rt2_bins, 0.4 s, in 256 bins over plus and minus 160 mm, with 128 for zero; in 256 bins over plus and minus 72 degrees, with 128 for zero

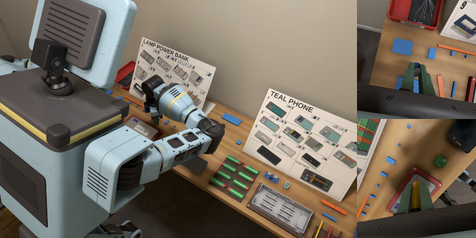R 423 -33 89, 0 1 -100, -69 -73 -1, 13. L 434 318 87, 43 0 -90, 0 -100 0, 10. Base. Camera -218 -632 1075, 54 40 -75, 59 -81 -1

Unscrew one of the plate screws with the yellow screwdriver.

0 127 127 125 128 128 166 255 128 128 128 128 128 128 255 128 128 128
